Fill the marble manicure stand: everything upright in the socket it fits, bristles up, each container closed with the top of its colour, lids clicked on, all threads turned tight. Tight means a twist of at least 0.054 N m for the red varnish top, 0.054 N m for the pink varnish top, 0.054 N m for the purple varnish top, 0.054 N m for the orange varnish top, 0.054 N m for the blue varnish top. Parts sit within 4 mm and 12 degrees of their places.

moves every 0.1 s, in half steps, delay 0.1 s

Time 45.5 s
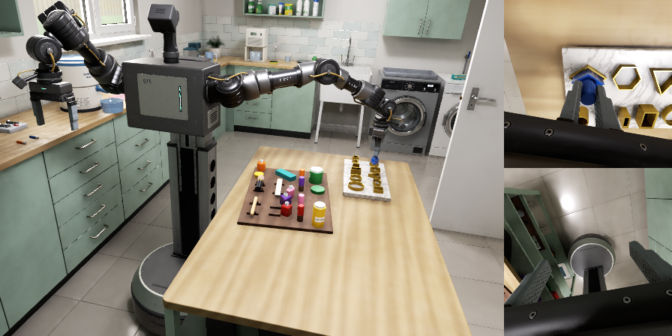C523 R356586520500600500405500531110e341517583 L640647635500600500446500416019e571556627

L500502500500620500500
L498502501500602500500
L498502501500576500500e500502504
L500502500500542500500
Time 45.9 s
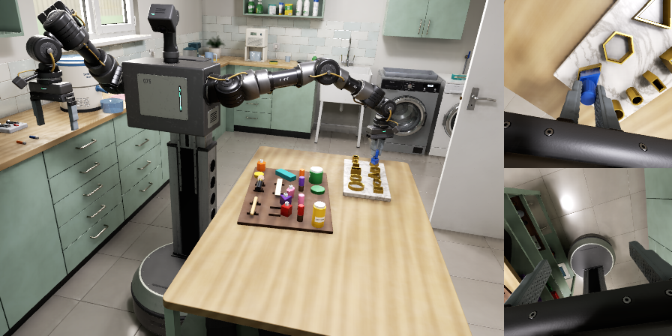C523 R356587520500600500405500531110e341517583 L640647635500600500402500480019e571556627

hold
hold
hold
L500502500500498500510
hold
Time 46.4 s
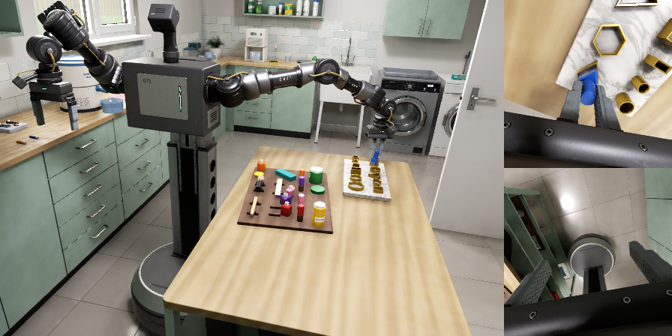C523 R356587520500600500405500531110e341517583 L640647635500600500400500499019e571557628

hold
L500500500
L500498500500474500500
L498496501500428500500
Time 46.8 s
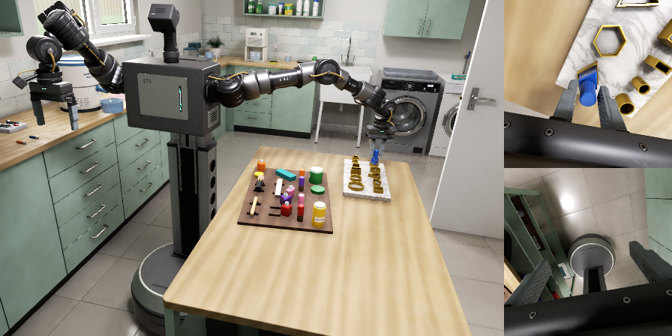C523 R356587520500600500405500531110e341517583 L640647635500600500400500498029e572557628

L500496500500390500500
L500498500500374500500
L500500500500374500500
L500500500500374500500
